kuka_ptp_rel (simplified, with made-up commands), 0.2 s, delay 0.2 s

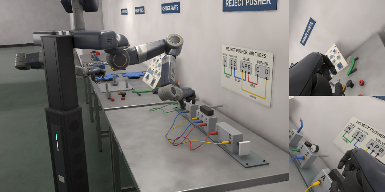R joints 35 96 132 112 -47 -115 -156, 339 -448 166, 57 2 -82, 82 2 57, 18, tips 17 24 107, 17 70 108, 6 44 74, -10 41 66, -21 39 59. L joints 107 80 -118 121 -33 -9 90, 451 320 192, 61 0 -79, -75 31 -58, 11, tips 17 -29 106, 17 -65 107, 6 -43 74, -10 -40 66, -22 -39 60. Torso joints 650. Base. Camera -1034 -1298 631, 74 62 -25, 63 -77 -4

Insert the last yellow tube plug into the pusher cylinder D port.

R: PTP_REL {A1 -10.00, A2 2.78, A3 1.68, A4 3.13, A5 5.13, A6 3.10, A7 -1.42}
R: GRIP(17.7)
